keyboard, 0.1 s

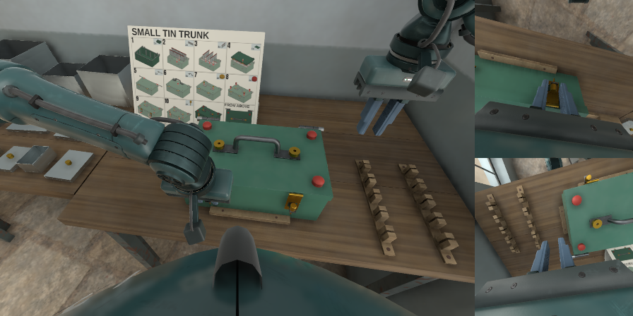R 250 258 310, 0 100 0, -99 0 14, 19. L -63 391 238, 3 96 28, -99 -1 14, 24. Base. Head 0 48. Camera 1279, 0 74 67, 100 0 0

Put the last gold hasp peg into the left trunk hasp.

R> z40 L> a1 r11 s3
